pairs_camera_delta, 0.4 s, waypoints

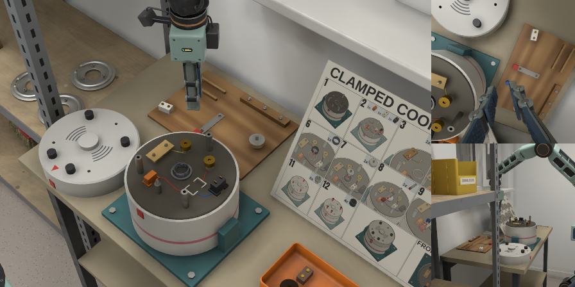R -42 -95 1227, 2 66 75, 8 -75 66, 25. Base. Camera 1754, -2 -66 -75

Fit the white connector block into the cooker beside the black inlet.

position x=-64 y=-15 z=+137 rotation rx=+1.0 ry=+12.2 rz=+14.0 grip=-1 | base forward=+0 left=+0 turn_left=+0.0
